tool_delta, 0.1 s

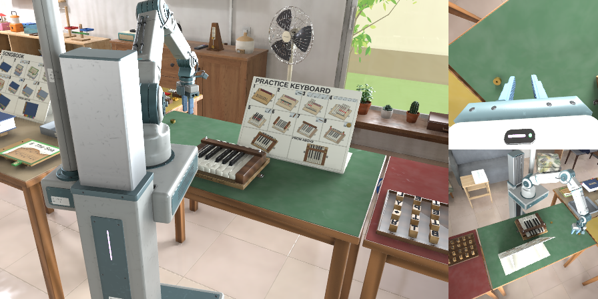R -150 569 1598, 0 100 -1, 62 -1 -78, 34. Base. Camera 1431, 1 43 90, 100 -2 0

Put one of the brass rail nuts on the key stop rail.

R508443503500500480500 B500500500
